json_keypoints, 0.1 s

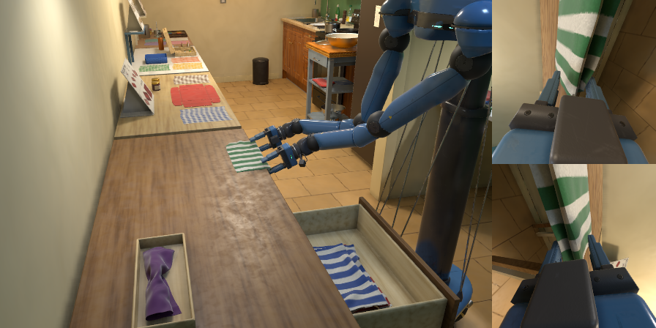R 583 -479 797, 94 -1 -34, 34 0 94, 52. L 586 -233 799, 92 0 -39, -39 0 -92, 52. Base. Camera 980 1286 1540, -18 -89 -42, -98 21 -2
{"right": {"points": [470.4, -477.4, 837.9, 570.7, -478.8, 762.8, 595.5, -478.9, 830.7]}, "left": {"points": [476.1, -232.3, 846.5, 572.4, -232.7, 766.4, 600.5, -232.8, 832.3]}, "base": [0.0, 0.0, 0.000]}

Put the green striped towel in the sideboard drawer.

{"right": {"points": [466.1, -477.5, 845.6, 566.4, -478.8, 770.4, 591.2, -479.0, 838.4]}, "left": {"points": [471.6, -232.6, 853.8, 568.1, -232.8, 774.0, 596.1, -232.9, 840.0]}, "base": [0.0, -0.1, 0.000]}
